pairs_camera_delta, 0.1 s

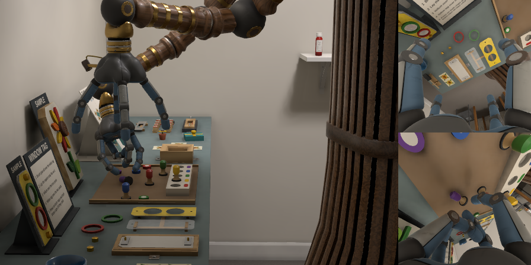R -235 114 1982, 31 93 -22, 53 -36 -77, 0, tips 0 34 122, 35 0 179, 0 5 161, -34 0 179. L -192 -18 1531, 0 98 20, -20 -19 96, 195, tips 0 110 179, 110 0 179, 0 -110 179, -110 0 179. Base. Camera 1365, 0 -98 -20

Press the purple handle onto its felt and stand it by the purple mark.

R: position x=+0 y=+21 z=+5 rotation rx=+0.2 ry=+0.0 rz=+0.3 thumb thumb_x=+0 thumb_y=+1 thumb_z=+0 index index_x=+0 index_y=+0 index_z=+0 middle middle_x=+0 middle_y=-6 middle_z=-5 ring ring_x=-1 ring_y=+0 ring_z=-1 | L: position x=+0 y=+0 z=+0 | base forward=+0 left=+0 turn_left=+0.0
